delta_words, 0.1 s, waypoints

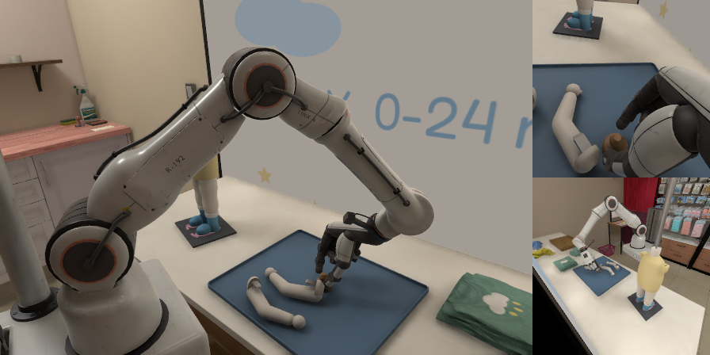R 118 570 738, -41 91 -10, -23 0 97, 20, tips 22 38 177, 21 97 178, 9 62 105, -14 57 94, -30 56 85. Base. Camera 618, -2 37 93, 100 6 0

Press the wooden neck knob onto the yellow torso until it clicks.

R right 0 tipaway 0 close 12t499508500i500490500m501500500r500499500l500501500 B500500500
